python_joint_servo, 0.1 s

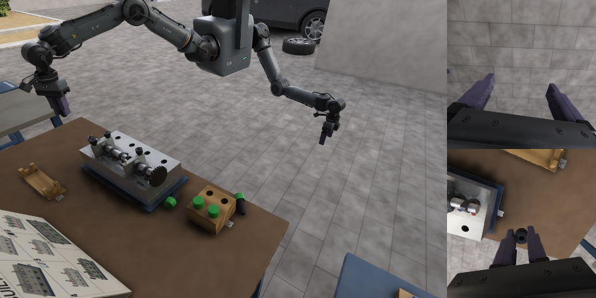R joints 8 131 -111 63 20 66 -34, -71 -857 1075, 0 0 -100, -78 -62 0, 23. L joints 34 -3 -5 64 1 -98 6, 614 183 746, 0 0 -100, 0 100 0, 94. Torso joints 357. Base. Camera 927 -1044 1526, -53 59 -61, 74 67 1
right.servo_j([0.148, 2.281, -1.941, 1.104, 0.341, 1.151, -0.598])
right.gripper.move(0.023)
left.servo_j([0.592, -0.061, -0.094, 1.112, 0.015, -1.706, 0.098])
left.gripper.move(0.094)
torso.move(0.357)
base.move(0.000, 0.000, 0.000)

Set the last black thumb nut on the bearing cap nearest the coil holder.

right.servo_j([0.147, 2.281, -1.939, 1.104, 0.340, 1.151, -0.597])
right.gripper.move(0.000)
left.servo_j([0.596, -0.061, -0.094, 1.107, 0.015, -1.705, 0.097])
base.move(0.057, 0.009, 0.000)
